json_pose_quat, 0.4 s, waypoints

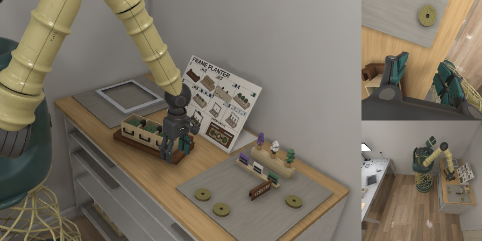R 591 -227 132, 0 1 -100, -94 -35 0, 72. Base. Camera 182 -1188 915, 34 78 -53, 92 -38 4
{"arm": {"position": [0.591, -0.227, 0.132], "rotation": [0.003, -0.820, 0.572, 0.002], "gripper": 0.072}, "base": [0.000, 0.000, 0.000]}

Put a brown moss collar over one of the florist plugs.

{"arm": {"position": [0.591, -0.225, 0.132], "rotation": [0.004, -0.819, 0.574, 0.002]}, "base": [0.000, 0.000, -0.068]}
